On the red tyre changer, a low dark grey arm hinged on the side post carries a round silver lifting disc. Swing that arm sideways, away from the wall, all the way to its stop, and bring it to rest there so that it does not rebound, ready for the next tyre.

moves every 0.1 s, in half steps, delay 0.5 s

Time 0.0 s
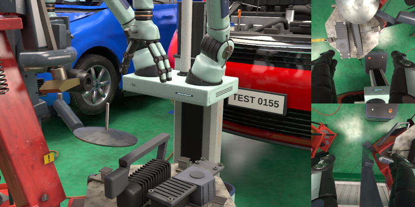C517 R393560628500600500580500439152t500408677i515590678m485590678e429475708 L492564556500600500420500561152t500592677i515409678m485409678e557473613

hold
L493508510498504501500t500496500i500504500m500504500
L484520523496512500500t500493500i500508500m500508500
L471532538492520502500t500490500i500510500m500510500
L461542549489528501500t500490500i500510500m500510500
L455546551487532501500t500491500i500510500m500510500
L451548551486534502500t500493500i500510500m500510500
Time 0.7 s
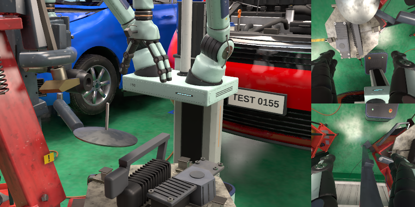C517 R393560628500600500580500439152t500408677i515590678m485590678e429475708 L491564557500600500421500561152t500591677i515411678m485411678e557472613

L450546549486536502500t500494500i500510500m500510500
L450544545486536502500t500494500i500511500m500511500
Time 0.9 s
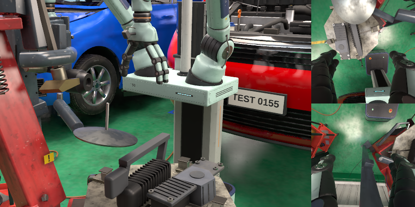C517 R393560628500600500580500439152t500408677i515590678m485590678e429475708 L489568560500600497425502566145t500585677i515418678m485418678e556472614

L450540539486536502500t500493500i500511500m500511500
L451536533486536502500t500493500i500511500m500511500
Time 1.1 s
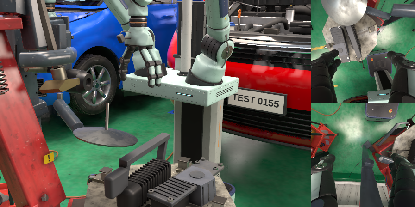C517 R393560628500600500580500439152t500408677i515590678m485590678e429475708 L484573566499600493434505575132t500578677i515424678m485424678e555471615

L450534530486536502500t500492500i500511500m500511500
L452532524486536502500t500492500i500511500m500511500
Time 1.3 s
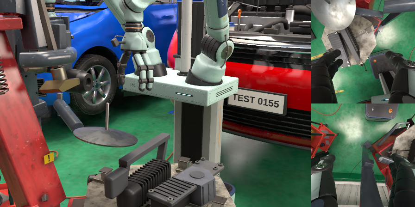C517 R393560628500600500580500439152t500408677i515590678m485590678e429475708 L479578571497599488444509582122t500574677i515430678m485430678e552471616

L452530520486536502500t500491500i500511500m500511500
L453526517486536502500t500491500i500505500m500505500
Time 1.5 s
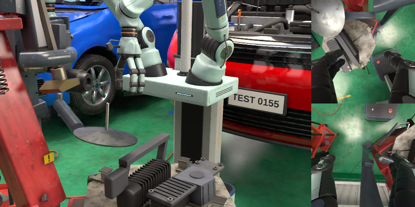C517 R393560628500600500580500439152t500408677i515590678m485590678e429475708 L473582575495598483455513588111t500570677i515437678m485437678e549472617

L451524514486536502500t500491500i500505500m500505500
L451522509486536504500t500491500
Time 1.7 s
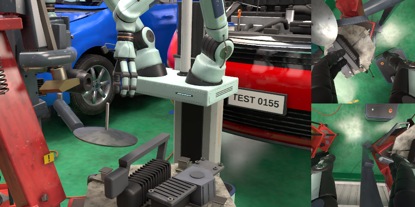C517 R393560628500600500580500439152t500408677i515590678m485590678e429475708 L468586578492597479467517593100t500566677i515444678m485444678e546472618

L453522504486536504500t500491500
L456520500486536502500t500496499i500506499m500506499
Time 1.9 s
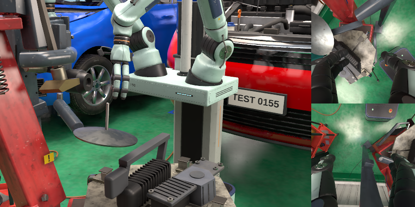C517 R393560628500600500580500439152t500408677i515590678m485590678e429475708 L463589580488596475479522595088t500560677i515450678m485450678e542473618

L455520499486536502500t500500499i500501500m500501500
L454518497486538502500t500499500e478516490
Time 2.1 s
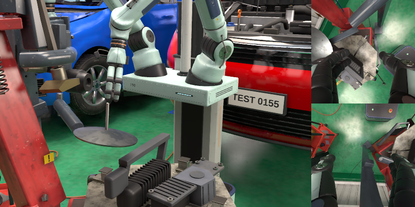C517 R393560628500600500580500439152t500408677i515590678m485590678e429475708 L458591581485595472491527596080t500555677i515453678m485453678e539474619

L457518493486536502500e479518488
L457518489486536502500t500498500
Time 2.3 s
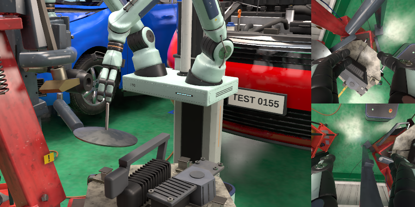C517 R393560628500600500580500439152t500408677i515590678m485590678e429475708 L452594582480593470504531595072t500549677i515455678m485455678e536475619

L458518486486536502500
L458518484486536502500
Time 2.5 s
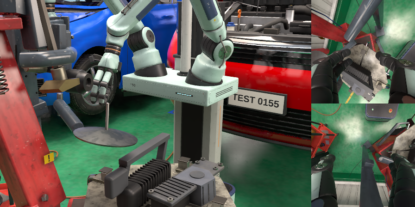C517 R393560628500600500580500439152t500408677i515590678m485590678e429475708 L448596582475592468516536592068t500548676i515457678m485457678e533477619

L460522481486536502500
L460524479486536504500
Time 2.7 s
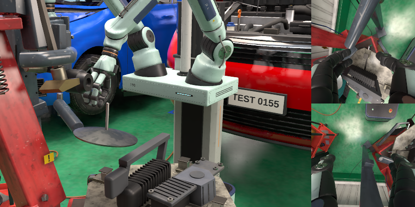C517 R393560628500600500580500439152t500408677i515590678m485590678e429475708 L443598581471590467528541587068t500547677i515456678m485456678e531479617

L462528480486534504500
L464530479488530503500
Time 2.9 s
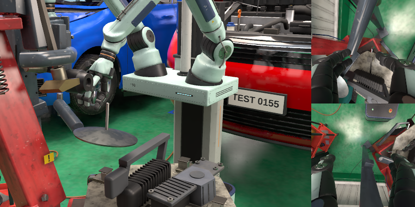C517 R393560628500600500580500439152t500408677i515590678m485590678e429475708 L438599580466588467539545580068t500546677i515456678m485456678e528481616

L467532480492522502500
L468536479495512503500
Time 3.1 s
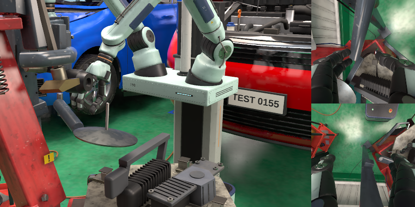C517 R393560628500600500580500439152t500408677i515590678m485590678e429475708 L434602578461586467549549572068t500546676i515456678m485456678e526483615

L475532483496506502500
L482524489
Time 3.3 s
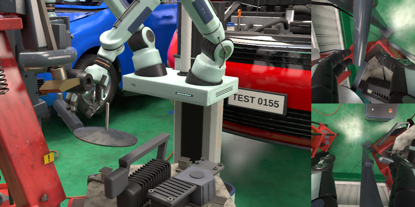C517 R393560628500600500580500439152t500408677i515590678m485590678e429475708 L429606575455584469558554561068t500546676i515456678m485456678e523486613

L490512493
hold
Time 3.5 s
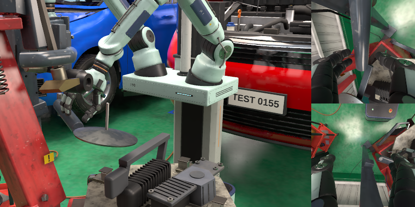C517 R393560629500600500580500439152t500408677i515590678m485590678e429475708 L426608574453583470562555556068t500546676i515456678m485456678e521489611

hold
L500500500i500501500m500501500
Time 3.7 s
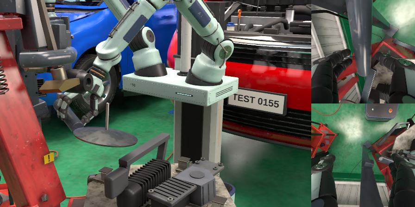C517 R393560628500600500580500439152t500408677i515590678m485590678e429475708 L423612572452583470563556554068t500546676i515456678m485456678e517493611

Lt500496500i500504500m500504500
Lt500495500i500505500m500505500
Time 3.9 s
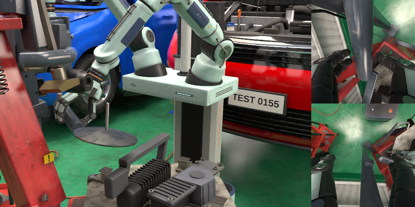C517 R393560628500600500580500439152t500408677i515590678m485590678e429475708 L422614571452582470563556554068t500546676i515456678m485456678e516494610

Lt500495500i500505500m500505500
Lt500495500i500505500m500505500
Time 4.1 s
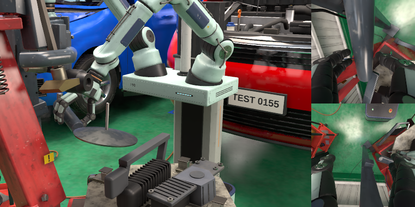C517 R393560628500600500580500439152t500408677i515590678m485590678e429475708 L422614571452582470563556554068t500546676i515456678m485456678e516494610

Lt500495500i500505500m500505500
Lt500495500i500506500m500506500
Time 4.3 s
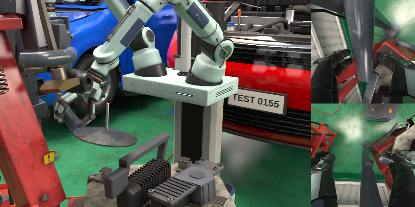C517 R393560628500600500580500439152t500408677i515590678m485590678e429475708 L422614571452582470563556554066t500545676i515457678m485457678e516494610

Lt500495500i500506500m500506500
Lt500495500i500506500m500506500
